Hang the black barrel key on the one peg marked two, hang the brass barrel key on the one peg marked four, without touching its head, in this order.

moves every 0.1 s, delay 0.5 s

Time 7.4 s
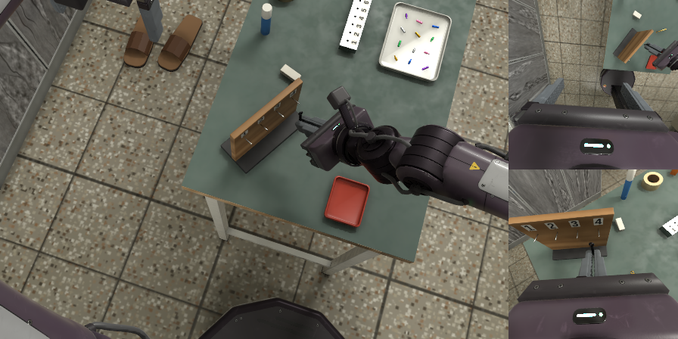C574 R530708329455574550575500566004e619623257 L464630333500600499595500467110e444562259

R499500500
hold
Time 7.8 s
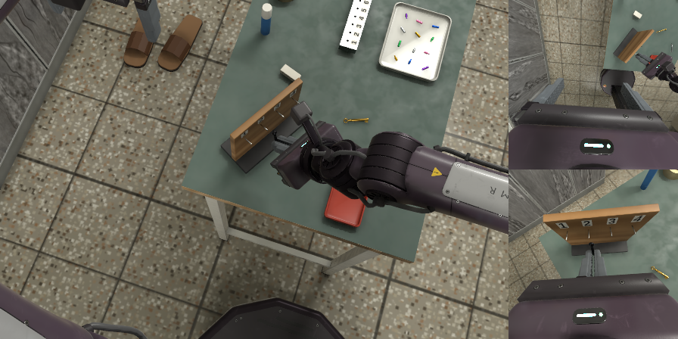C574 R519708321461581544575500566004e610622261 L464630333500600499595500467110e444562260

hold
hold
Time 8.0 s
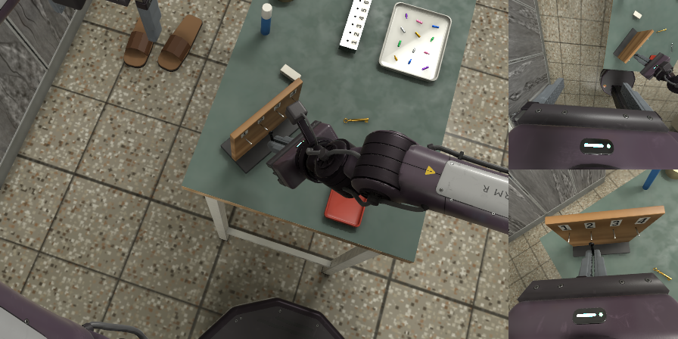C574 R518709321461581544575500566004e609622261 L464630333500600499595500467110e444562260

hold
hold
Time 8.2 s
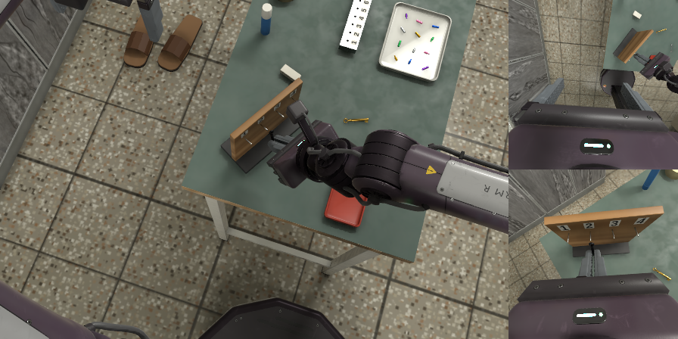C574 R518709321460581544575500566004e609622261 L464630333500600500595500467110e444562260

hold
R500499500
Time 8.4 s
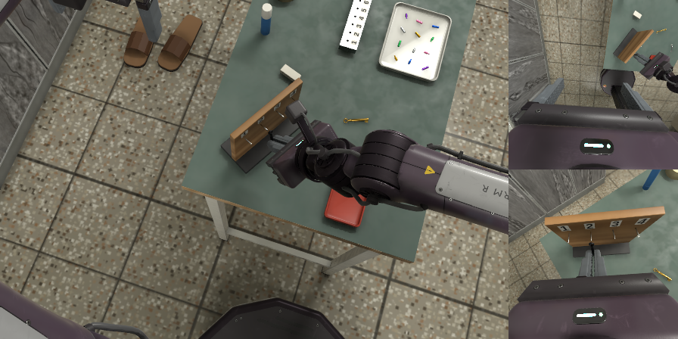C574 R518709321460581544575500566004e609622261 L464630333500600500595500467110e444562260

R499499501
R498500502
R497501503
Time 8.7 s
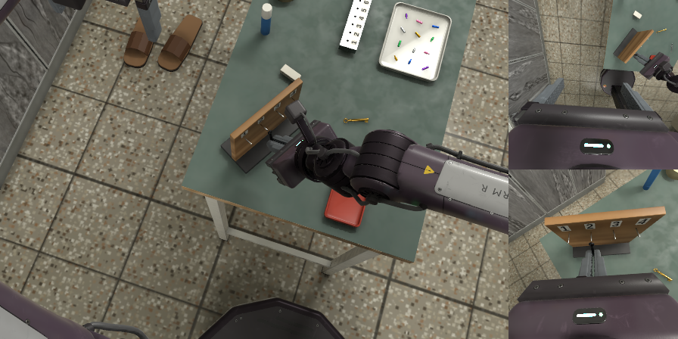C574 R518709321460581544575500566004e608623261 L464630333500600500595500467110e444562260

R497501502
R497501502
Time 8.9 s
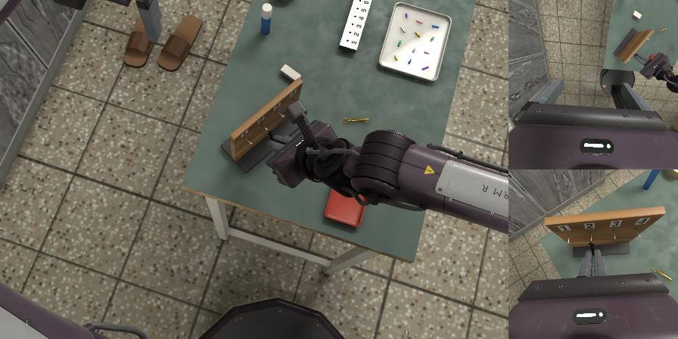C574 R518709321460580544575500566004e609622261 L464630333500600500595500467110e444562260

R498501502
R498501501
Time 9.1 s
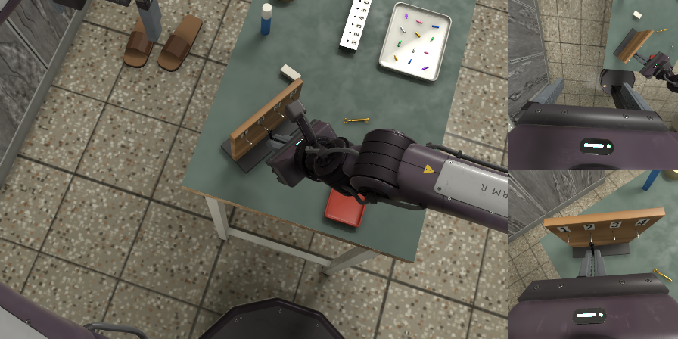C574 R518709322460581544575500566004e608623261 L464630333500600500595500467110e444562260

hold
hold
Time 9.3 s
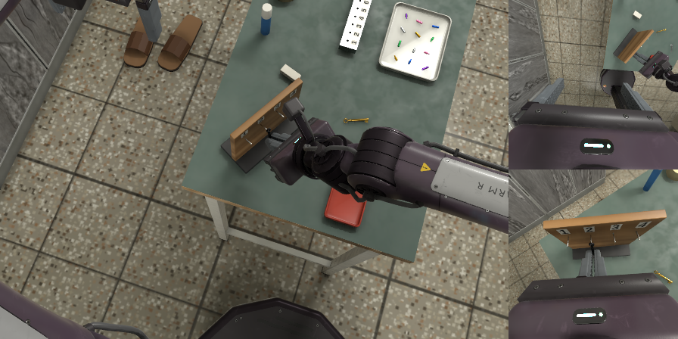C574 R517709323460581544575500566004e607623262 L464630333500600500595500467110e444562260

R501499499
hold
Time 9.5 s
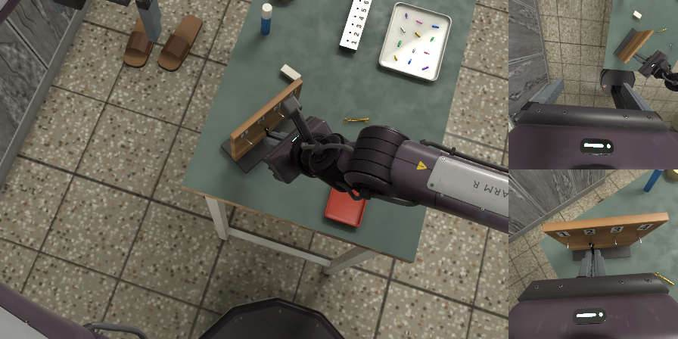C574 R516710323460581544575500566004e606623262 L464630333500600500595500467110e444562260

R501499499500500500516
hold
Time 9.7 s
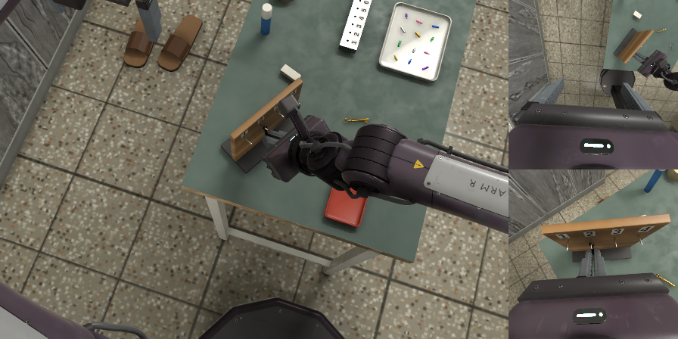C574 R515710324460581544575500566004e605624262 L464630333500600500595500467110e444562260

hold
hold
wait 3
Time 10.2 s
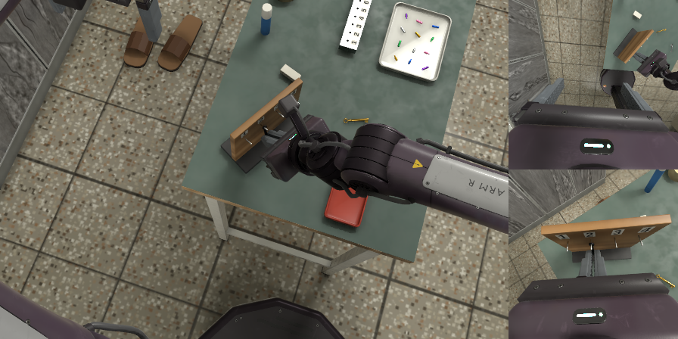C574 R515710324460581544575500566004e605624262 L464630333500600500595500467110e444562260

hold
hold
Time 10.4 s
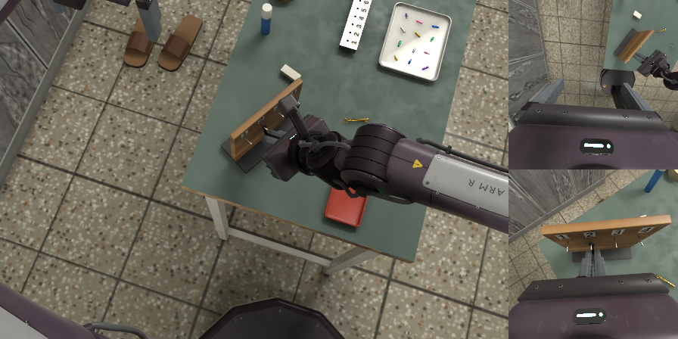C574 R515710324460581544575500566006e605624262 L464630333500600500595500467110e444562260

R505496494
R511492489500499499500
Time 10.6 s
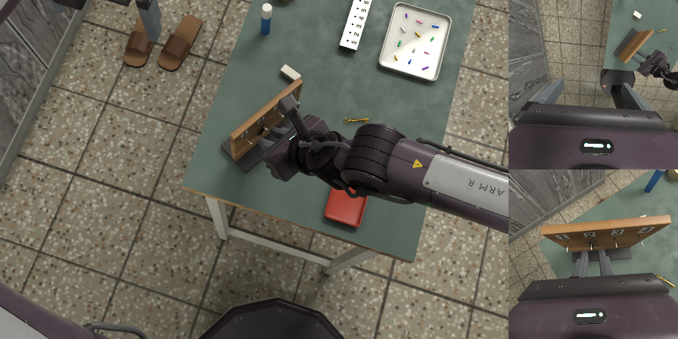C574 R515710324460581544575500566020e605624262 L464630333500600500595500467110e444562260

R522488486500496496500
R533486488499492493500
